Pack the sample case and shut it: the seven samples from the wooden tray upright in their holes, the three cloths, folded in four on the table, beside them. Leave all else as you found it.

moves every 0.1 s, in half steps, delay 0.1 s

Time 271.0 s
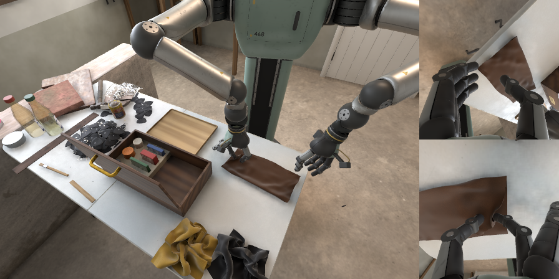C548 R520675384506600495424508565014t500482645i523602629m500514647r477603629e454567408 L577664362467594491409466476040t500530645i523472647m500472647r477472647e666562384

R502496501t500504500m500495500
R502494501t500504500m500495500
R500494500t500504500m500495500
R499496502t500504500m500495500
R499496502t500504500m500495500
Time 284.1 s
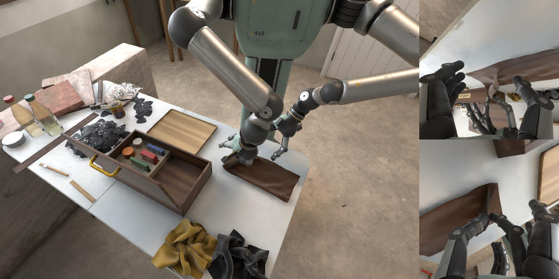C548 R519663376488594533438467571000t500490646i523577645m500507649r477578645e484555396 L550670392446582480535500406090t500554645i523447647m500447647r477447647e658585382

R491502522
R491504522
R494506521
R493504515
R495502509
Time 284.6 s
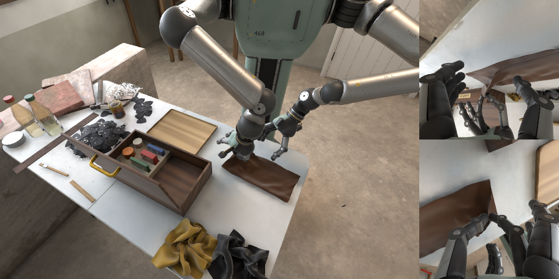C548 R518664381489594533438468571000t500490646i523577645m500507649r477578645e478555398 L550670392446582480535500406090t500554645i523447647m500447647r477447647e658585382

hold
hold
hold
L493500508501502502500
L485500514502504507500
L479498521503504509500
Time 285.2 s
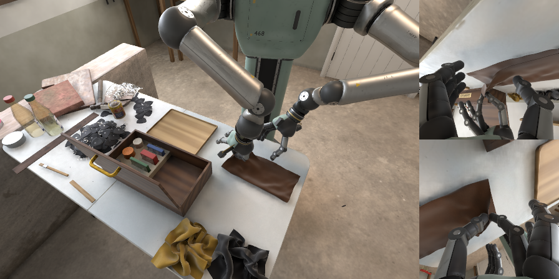C548 R517665381489594533438468571000t500490646i523577645m500507649r477578645e478556398 L549670393445581481534501406090t500554645i523447647m500447647r477447647e658586382

L475498526503504509500
L472498529505504510500
L472500529505504510500
L472500529505504510500e492516500
L472498529505504512500e492514500
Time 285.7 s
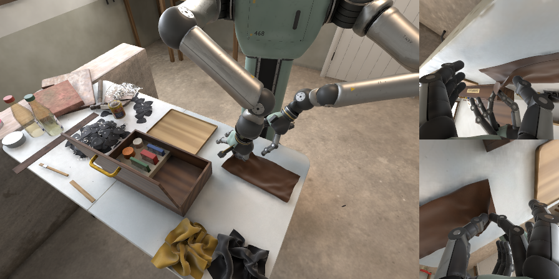C548 R517665381489594533438468571000t500490646i523577645m500507649r477578645e478556398 L542670400437577487530508405090t500554645i523447647m500447647r477447647e657591383

L472498529503506511500e491518502
L475500528503504509500
L478500523504504507500
L485500516502502507500
L491500510
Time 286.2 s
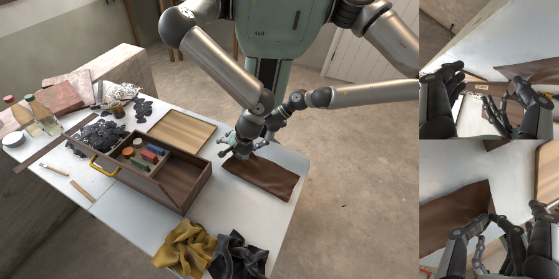C548 R517665381489594533438468571000t500490646i523577645m500507649r477578645e478556398 L535670406430571492525514404090t500554645i523447647m500447647r477447647e655596383

hold
L499498502
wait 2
L500504500501500502500
L499510496501498504500
L497514491498494506500
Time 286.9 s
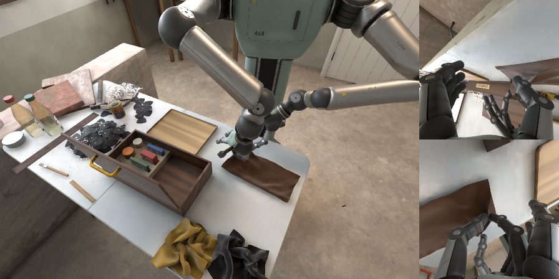C548 R517665381489594533438468571000t500490646i523577645m500507649r477578645e478556398 L534670407429570492525515404090t500554645i523447647m500447647r477447647e655597384

L495516488498492508500
L493514488499492510500
L491512487499494510500
L490508484
L486504483
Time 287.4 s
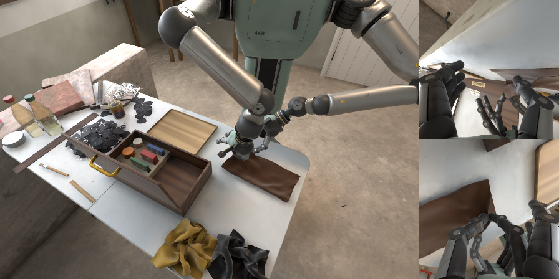C548 R517665381489594533438468571000t500490646i523577645m500507649r477578645e478556398 L533674403425565488530516406090t500554645i523447647m500447647r477447647e657603388

L484502483
L484502485
L484500485
L483498487
L480498492
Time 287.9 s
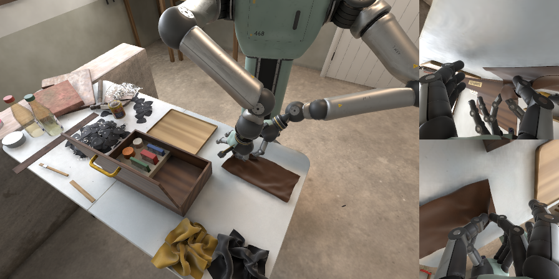C548 R517665381489594533438468571000t500490646i523577645m500507649r477578645e478556398 L529675398424564487530516406090t500554645i523447647m500447647r477447647e654603386

L478498496
L482498499
L485498500
hold
L498500501
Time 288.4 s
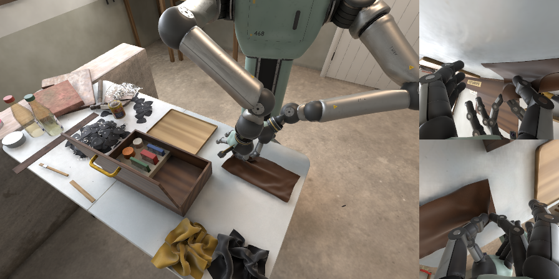C548 R517665381489594533438468571000t500490646i523577645m500507649r477578645e478556398 L524675396424564487530516406090t500554645i523447647m500447647r477447647e649603384

hold
hold
R498502506
R497506510
R494512513
R493514515
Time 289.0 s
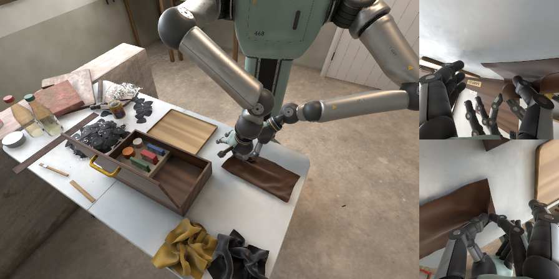C548 R517665382489594533438468571000t500490646i523577645m500507649r477578645e477556398 L524675396424564487530516406090t500554645i523447647m500447647r477447647e649604384

R494514513494498498500
R497514511487496496500
R497514511479494494500
R497512511477494493500
R498508508480496492500
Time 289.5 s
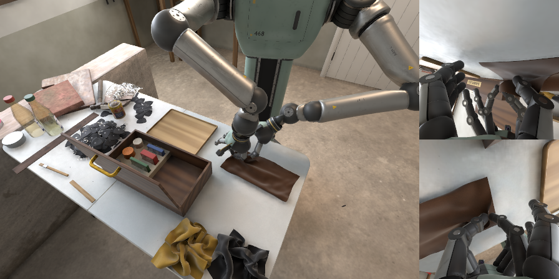C548 R516670385491597524435476572000t500490646i523577645m500507649r477578645e471557400 L524675396424564487530516406090t500554645i523447647m500447647r477447647e649604384

R500504506485498493500
R501502504492498498500
hold
hold
hold
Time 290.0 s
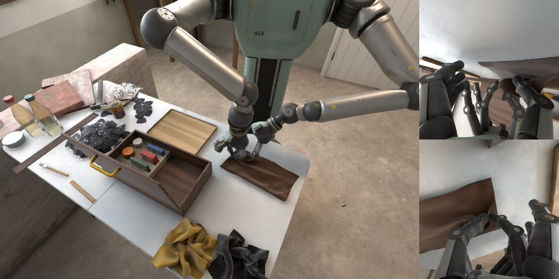C548 R516671386494599513432487572000t500490646i523577645m500507649r477578645e465557402 L524675396424564487530516406090t500554645i523447647m500447647r477447647e649604384

R499498502
Rt500512494i500501500m500479489r500501500
Rt500503497i500509496m500491494r500508496
Rt500488499i500517491m500510498r500514492
Rt500481499i500519488m500521498r500520487
Rt500479500i500516488m500524499
Rt500487500i500509493m500516500r500512491
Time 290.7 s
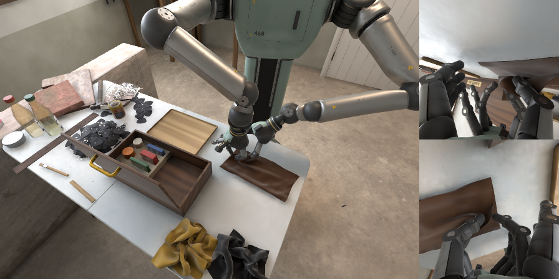C548 R516671386494599513432486572021t500479645i523595636m500518647r477594636e465557402 L524675396424564487530516406090t500554645i523447647m500447647r477447647e649604384

Ri500506495m500506500
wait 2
Ri500501499
R499498502i500502498
R497496503
R494494506
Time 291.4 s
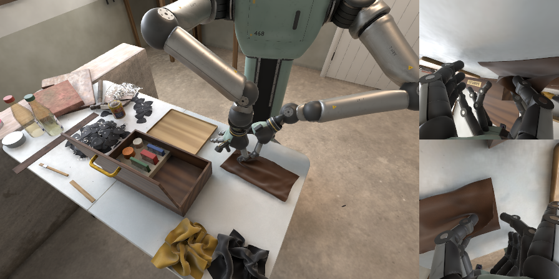C548 R516671386494599513432486572040t500470645i523601631m500528646r477602629e465557402 L524675396424564487530516406090t500554645i523447647m500447647r477447647e649604384

R491490508
R489482507
R486472504
R485464502498502499500
R485462500499508498500
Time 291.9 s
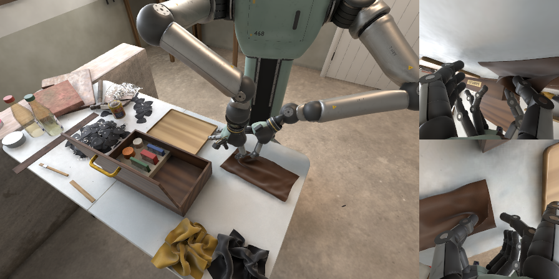C548 R513668387494599513432486572040t500470645i523601631m500528646r477602629e462555404 L524675396424564487530516406090t500554645i523447647m500447647r477447647e649604384

R486460498497516495500
R481450494495524494500
R474442496495530494500
R465440498495532494500
R460446500495532494500e446476548
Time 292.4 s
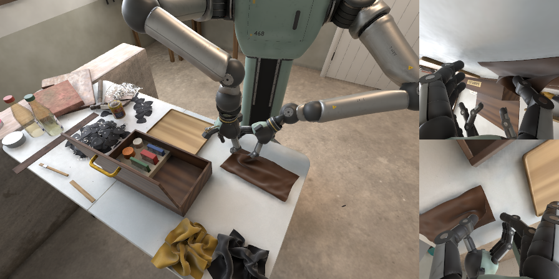C548 R508655385500599510445492583040t500470645i523601631m500528646r477602629e452548411 L524675396424564487530516406090t500554645i523447647m500447647r477447647e649604384

R455452505494532492500e443476558
R450458508494532492500e444486560
R445462510495532494500
R442464512495532494500
R442468514495532494500
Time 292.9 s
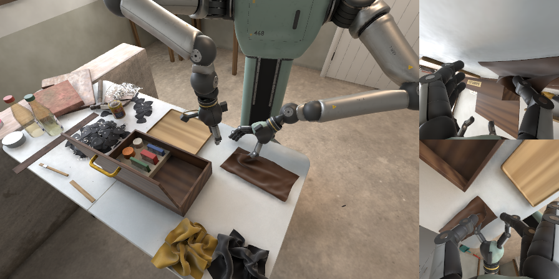C548 R496643386509600504473499596040t500470645i523601631m500528646r477602629e436543427 L524675396424564487530516406090t500554645i523447647m500447647r477447647e649603384

R442470514495532494500
R442470514495530494500
R446472513495528494500
R457476510495524494500
R472484508497516497500
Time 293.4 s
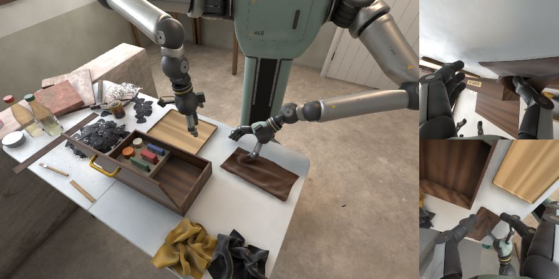C548 R480635389515599495502504600040t500470645i523601631m500528646r477602629e424545447 L524675396424564487530516406090t500554645i523447647m500447647r477447647e649603384

R488492505
R499496502500502500500
hold
hold
hold
